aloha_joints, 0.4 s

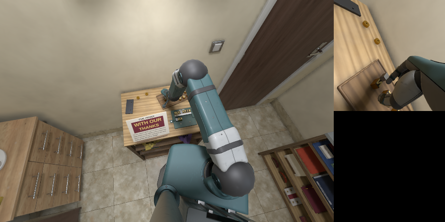R joints -33 68 95 -22 -19, 547 324 57, 16 -13 -98, 66 75 1, 16, tips 15 26 124, 15 69 126, 7 44 73. Torso joints 879. Base. Head 14 63. Camera 1 189 950, 44 11 -89, 24 -97 0
[-0.581, 1.194, 1.657, -0.390, -0.338, 0.16, 0.015, 0.026, 0.124, 0.015, 0.069, 0.126, 0.007, 0.044, 0.073, 0.879, 0.000, 0.000, 0.000, 0.245, 1.104]

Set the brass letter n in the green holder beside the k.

[-0.596, 1.219, 1.636, -0.417, -0.397, 0.17, 0.015, 0.025, 0.124, 0.015, 0.068, 0.125, 0.007, 0.044, 0.074, 0.879, 0.000, 0.000, 0.000, 0.243, 1.103]
